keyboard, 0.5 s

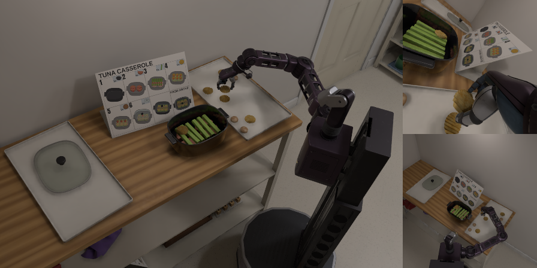R 194 1282 1458, -1 100 1, -100 -1 -6, 33, tips 12 6 104, 12 66 106, 5 37 59, -8 34 52, -18 33 47. Base. Camera 1398, 5 74 67, 100 -6 0

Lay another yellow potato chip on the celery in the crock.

> a71 r12 s96 e7 x15
